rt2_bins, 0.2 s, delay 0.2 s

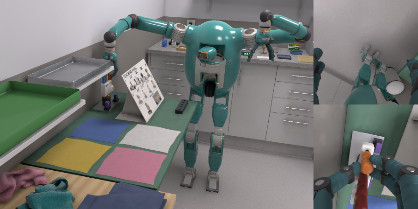R 419 -592 189, 0 -1 -100, -24 97 -1, 10, tips 0 -15 145, 12 14 147, -12 12 146. L 340 296 353, 0 0 -100, 50 -87 0, 126, tips 0 75 145, 12 -74 147, -12 -74 147. Base. Camera 2300 161 776, -91 -22 -36, -24 97 3

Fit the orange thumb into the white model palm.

0 128 128 126 128 128 128 255 128 128 128 128 128 128 128 128 128 128 128 128 128 128 128 0 128 128 128 128 128 128 128 128 128 128 128 128
